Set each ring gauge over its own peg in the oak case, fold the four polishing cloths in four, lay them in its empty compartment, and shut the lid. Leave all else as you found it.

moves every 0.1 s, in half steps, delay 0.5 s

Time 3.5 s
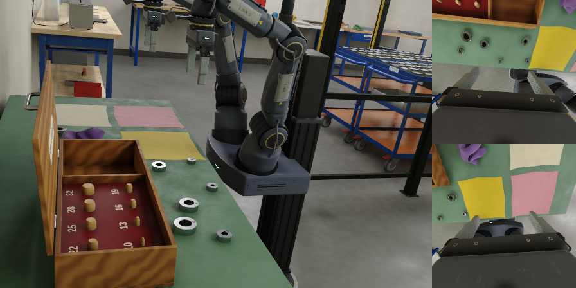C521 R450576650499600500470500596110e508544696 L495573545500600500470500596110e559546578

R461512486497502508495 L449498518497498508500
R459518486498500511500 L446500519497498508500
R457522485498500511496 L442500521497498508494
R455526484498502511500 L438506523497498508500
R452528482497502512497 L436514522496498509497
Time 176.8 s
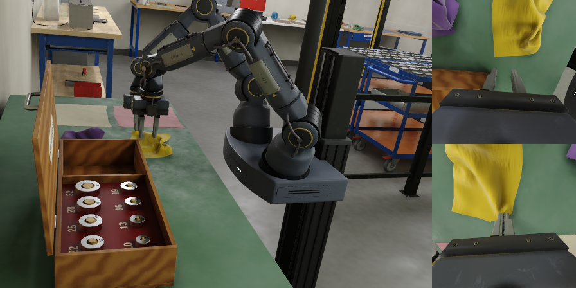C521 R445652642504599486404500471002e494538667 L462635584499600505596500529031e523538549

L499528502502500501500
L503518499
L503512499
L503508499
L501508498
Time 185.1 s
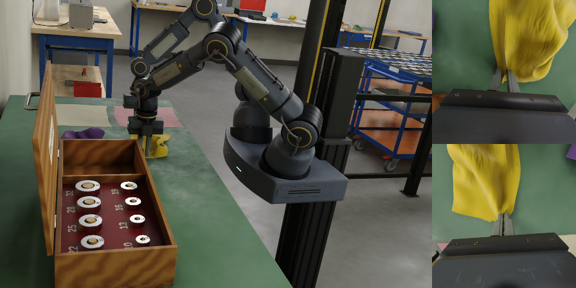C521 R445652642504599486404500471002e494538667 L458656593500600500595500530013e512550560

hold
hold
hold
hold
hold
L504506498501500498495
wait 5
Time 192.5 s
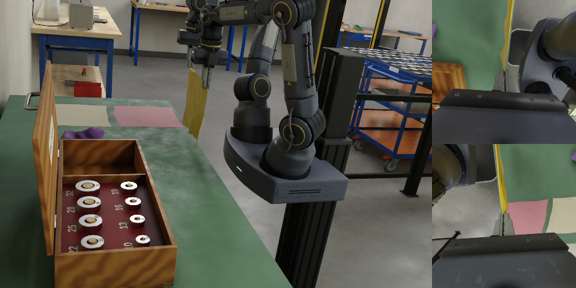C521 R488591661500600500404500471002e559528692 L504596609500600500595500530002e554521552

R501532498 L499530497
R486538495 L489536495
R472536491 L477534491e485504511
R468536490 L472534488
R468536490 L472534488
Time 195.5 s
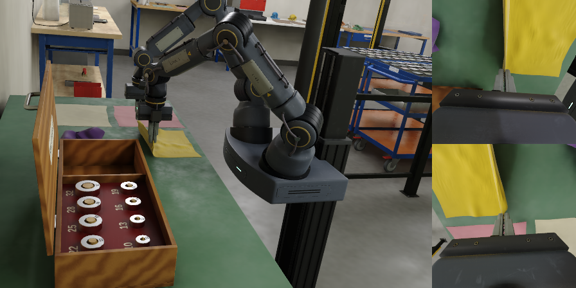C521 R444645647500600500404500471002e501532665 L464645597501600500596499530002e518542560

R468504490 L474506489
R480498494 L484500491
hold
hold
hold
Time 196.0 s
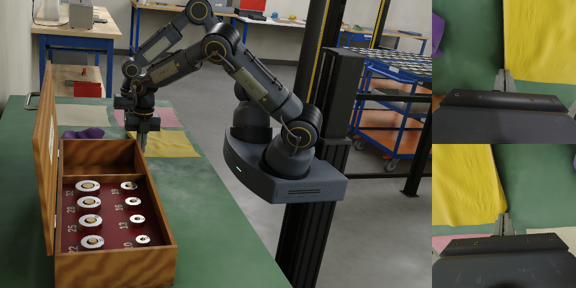C521 R435654645500600500404500471002e490541660 L455654594501600500596499530002e511550561

R497498501500500500510 L498498496499500502510
R496498499500500500516 L493498495499500502519
R494498498 L492500494
R492494497502500501522 L490496493500500500523
R493482495 L491482496
R496468495 L494470498
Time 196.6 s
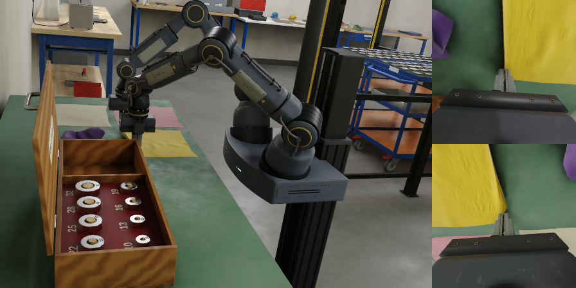C521 R431655643500600500404500471002e487543659 L452655593500600501596499530002e509553561

R499454497 L498454499
R503440499500500500503 L503440499
R514432500 L511432502
R526430501500500500504 L521430505500500500505
R538432504 L532432507
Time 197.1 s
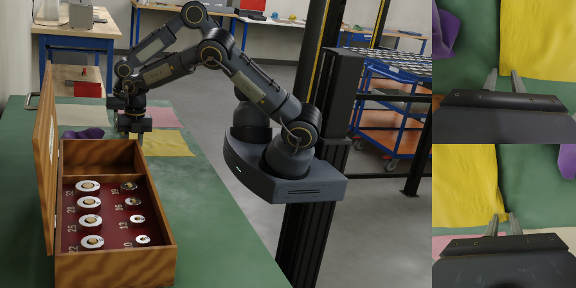C521 R429654643500600500404500471024e487544659 L449654592500600500596500530030e508554560

R549438507500500500506 L539440510500500500510
R555452508 L547452513
R560464507500500500506 L551464513500500500504
R564480510 L553480515
R564492510500500500505 L553492515500500500504
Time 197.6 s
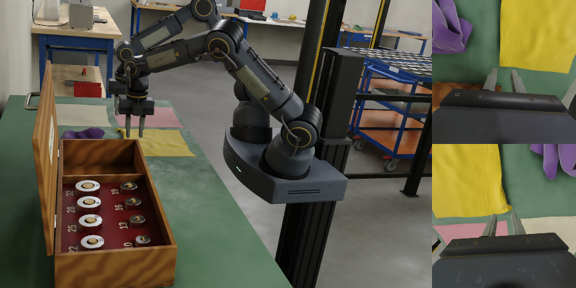C521 R431638643500600500404500471031e495536661 L450638593500600500596500530030e514547559

R558498508 L547498513
R552498506 L544500511
R543498505 L536500508
R531498504 L527498506
R516500501
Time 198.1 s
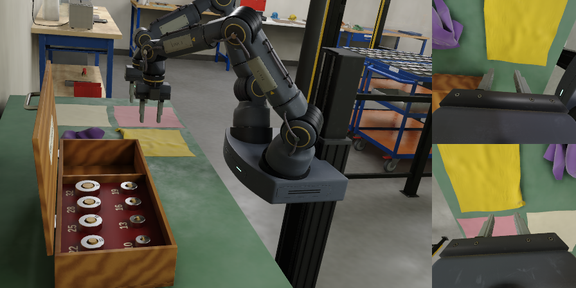C521 R446626646499600500404499471043e510527668 L463626596500600500596500529044e524537558

R507500500501500498503 L504498501500500500503
hold
hold
hold
hold
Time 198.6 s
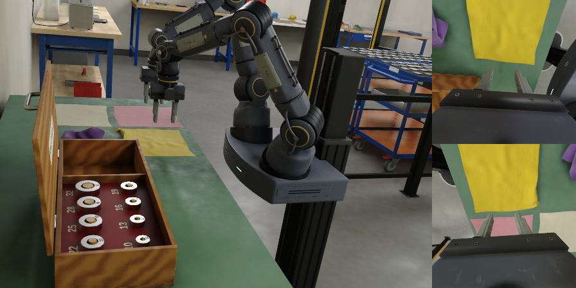C521 R457626648499600500404499471048e520525673 L472626599500600500596500529048e530533557

hold
hold
hold
hold
R498508499 L500510500
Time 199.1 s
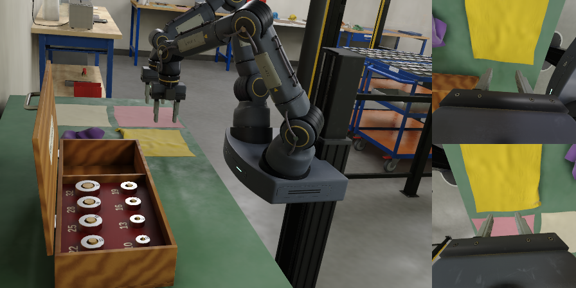C521 R458626648500600500404500471048e520524672 L473626600500600500596500529051e530533557

R494520501 L496522502
R492532502 L489534505
R489540502 L487540505
R489548502e463512480 L488548507
R489550502499500502500e461514478 L488550507500500500500
R490552500 L491552506
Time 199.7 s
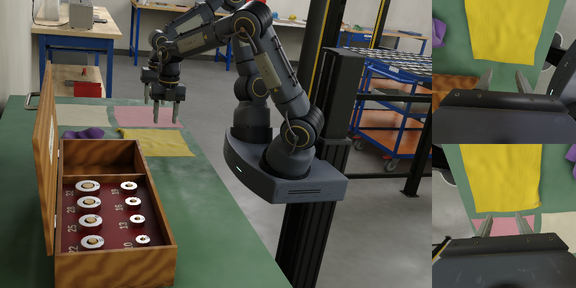C521 R458627648500600500404500471051e519525672 L473627600500600500596500529051e529533558

R494552501 L492552504500500500500
R498548499 L497550501
R501540498 L503542499
R503534499 L503536499
R503528499 L503528499
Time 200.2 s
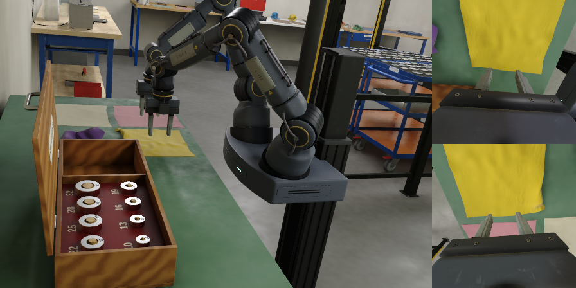C521 R454641649500600500404500471051e510528668 L469641602500600500596500529051e522539561

R503516499 L504518498
R503510499 L501510498
R501508498 L501508498
R501506498 L501508498
R501504498
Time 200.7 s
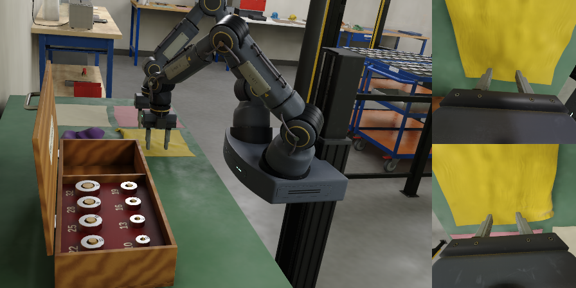C521 R454652649500600500404500471051e501532665 L468652602500600500596500529051e516545564

R503504499500500500497 L503504499500500500497
R503504499500500500509 L503506499
hold
L503506499500500500508
hold
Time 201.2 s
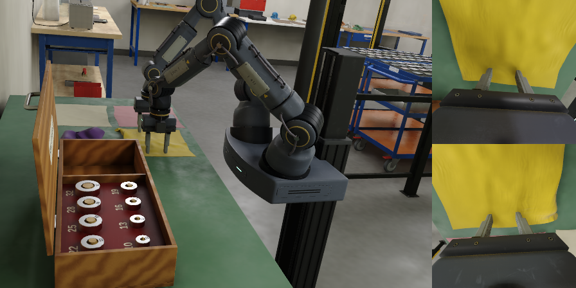C521 R453656649500600500404500471051e498534664 L468656602500600500596500529051e515546565

hold
hold
hold
hold
hold
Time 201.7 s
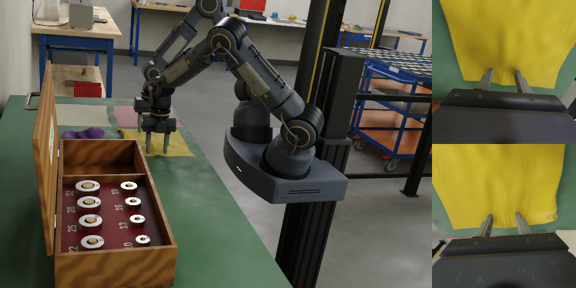C521 R453656649500600500404500471050e498534664 L468656602500600500596500530049e514546565

R503504499500500500493 L504506498501500498494
hold
L503506499500500500500
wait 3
R503504499500500500495 L504506498500500500494
hold
hold
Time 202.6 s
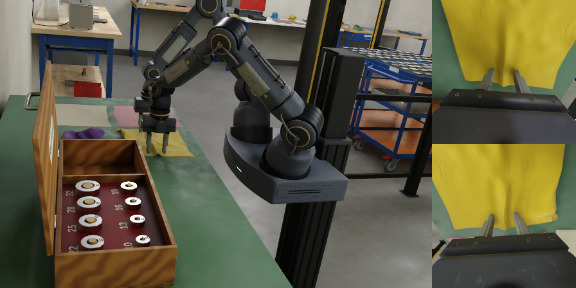C521 R453656649500600500404500471043e498534664 L468656602500600500596500530043e514546565

hold
R503504499500500500494 L504506498501500498495
hold
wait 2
R503504499500500500494 L504506501500500500494
hold
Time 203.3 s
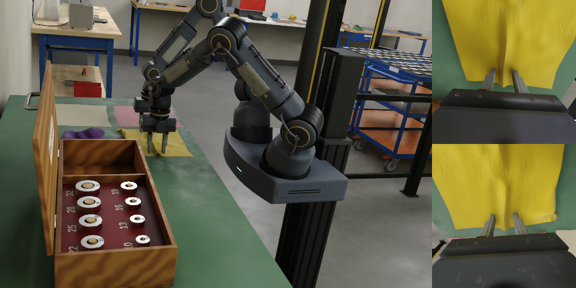C521 R453656649500600500404500471038e498534664 L468656602500600500596500530037e515546565

hold
hold
R503504499498500499495 L504506498500500500495
hold
hold
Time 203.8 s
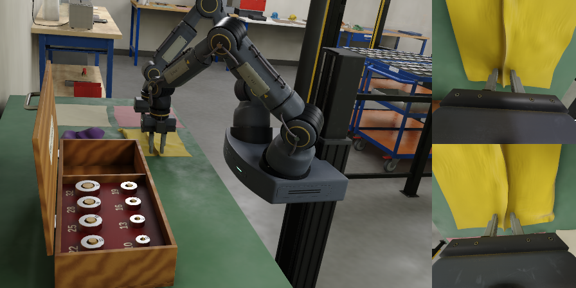C521 R453656649500600500404500471026e498534664 L468656602500600500595500530026e514546565

hold
R503504499500500500494 L503506499501500498494
hold
hold
hold
R503504499500500500492 L504506501500500500492
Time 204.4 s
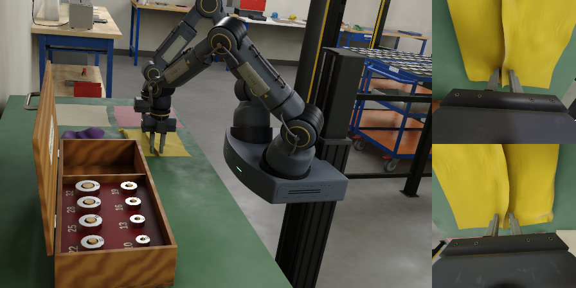C521 R453656649500600500404500471022e498534664 L468656602500600500595500530022e515546565

hold
R503504499500500500497 L506506499500500500497
hold
R503504499500500500505 L504506498498500499505
hold
R503504499500500500495 L504506498501500498495
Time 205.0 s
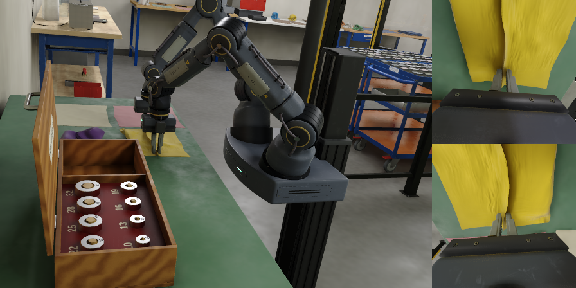C521 R453656649500600500404500471009e498534664 L468656602500600500595500530009e514546565

hold
hold
hold
hold
hold
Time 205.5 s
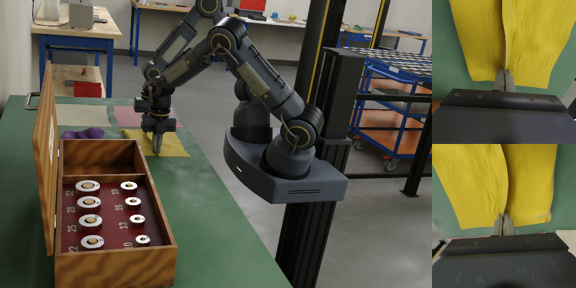C521 R453656649500600500404500471004e498534664 L468656602500600499595500530002e515546565

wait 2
R503494499 L504496498
R503484499 L504486498
R503472499 L504472501
R503462499 L504462501
R503454499 L503454499
R503450499 L504452498
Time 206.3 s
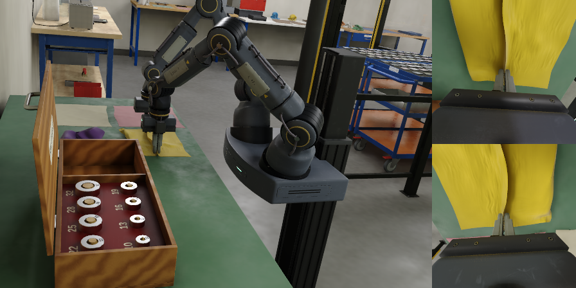C521 R453656649500600500404500471002e498534664 L468656602500600500595500530002e514546565

R508446503 L508446498
R514444505 L516444501
R523444506 L524444504
R529444508 L530444506
R535444509 L535444509
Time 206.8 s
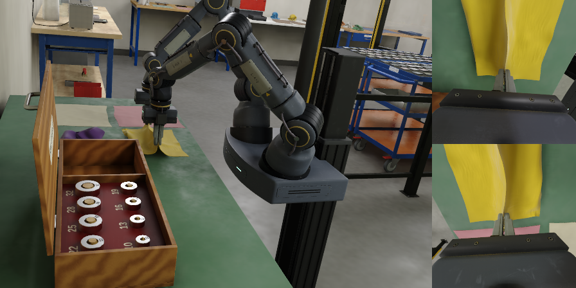C521 R454647649500600500404500471002e504531666 L468647602501600500595500530002e518543563

R539450510 L538450509
R541456511 L541456511
R541460511 L541460511
R541470511 L542470509
R539476510 L540478508
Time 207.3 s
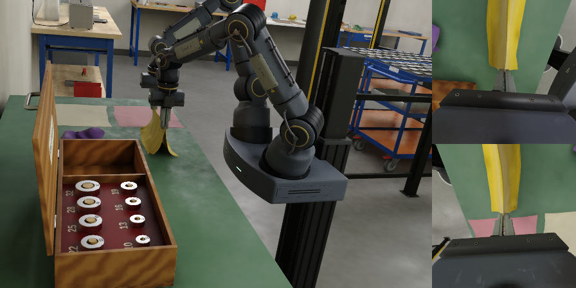C521 R459631651500600500404500471002e516525672 L474631603500600500595500530002e526535560

R536486508 L538486509
R532494507 L533494508
R524500507 L525500505
R519500504 L517500504
R511498502 L511498502
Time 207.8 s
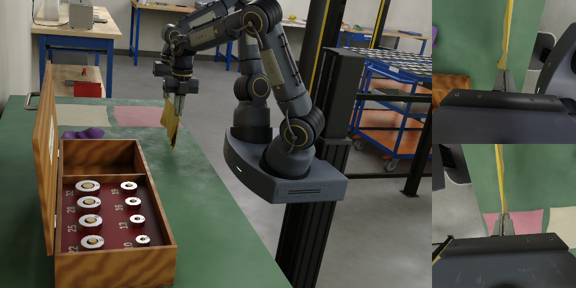C521 R469621655500600500404500471002e531523679 L484621607500600500595500530002e535529559

hold
hold
hold
hold
hold
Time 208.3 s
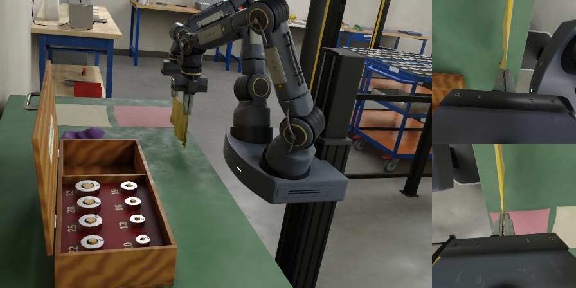C521 R476620656500600500404500471002e539523682 L491620609501600500595499530002e539527558

hold
hold
hold
hold
hold
